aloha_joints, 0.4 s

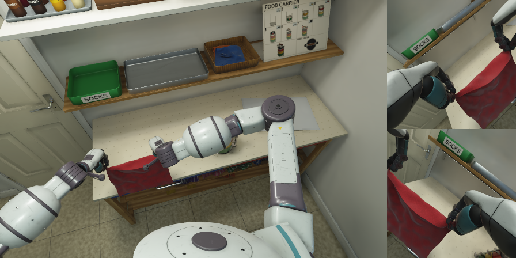R joints 112 27 -107 121 44 -74 95, 621 71 1056, 9 1 -100, 98 18 9, 0, tips 21 55 152, 31 64 154, 5 64 155. L joints 105 79 -98 125 56 -50 46, 618 334 1075, 10 -2 -99, -97 22 -10, 0, tips 20 -54 150, 30 -70 154, 6 -63 151. Torso joints 530. Base. Camera 46 22 2036, 57 -13 -81, -26 -97 -2
[1.834, 1.386, -1.706, 2.186, 0.971, -0.869, 0.796, 0.00, 0.020, -0.054, 0.150, 0.030, -0.070, 0.154, 0.006, -0.063, 0.151, 1.955, 0.477, -1.871, 2.105, 0.765, -1.288, 1.651, 0.00, 0.021, 0.055, 0.152, 0.031, 0.064, 0.154, 0.005, 0.064, 0.155, 0.530, 0.000, 0.000, 0.000]

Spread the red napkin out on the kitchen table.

[1.806, 1.407, -1.713, 2.203, 0.937, -0.848, 0.809, 0.00, 0.024, -0.070, 0.144, 0.029, -0.054, 0.148, 0.006, -0.061, 0.151, 1.948, 0.468, -1.868, 2.122, 0.758, -1.308, 1.669, 0.00, 0.025, 0.078, 0.142, 0.029, 0.050, 0.148, 0.006, 0.055, 0.150, 0.530, 0.000, 0.000, 0.000]
